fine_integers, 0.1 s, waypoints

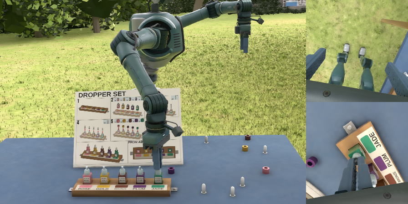R 77 -745 83, 0 0 -100, -35 -94 0, 6. L 461 62 351, 0 0 -100, 0 -100 0, 110. Base. Camera 187 -1943 612, -9 96 -25, 100 8 -4
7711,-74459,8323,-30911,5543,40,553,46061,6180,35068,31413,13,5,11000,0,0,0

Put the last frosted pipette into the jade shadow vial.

7695,-74462,8230,-30946,5548,-88,1953,46074,6166,35004,31413,13,3,11000,-37,0,0
